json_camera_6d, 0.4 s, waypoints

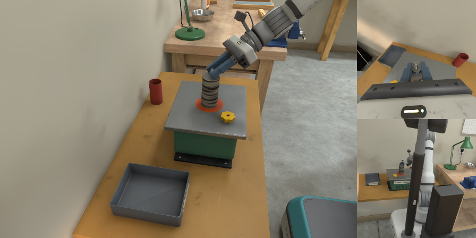R 103 -144 765, -80 58 18, -26 -60 76, 23. Camera 632, -1 -78 -62
{"arm": {"position": [0.103, -0.144, 0.765], "rotation": [-0.545, -0.558, -0.625, -0.262, -0.595, 0.760], "gripper": 0.023}}

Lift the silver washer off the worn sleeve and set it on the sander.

{"arm": {"position": [0.102, -0.159, 0.753], "rotation": [-0.544, -0.557, -0.628, -0.266, -0.596, 0.758], "gripper": 0.014}}
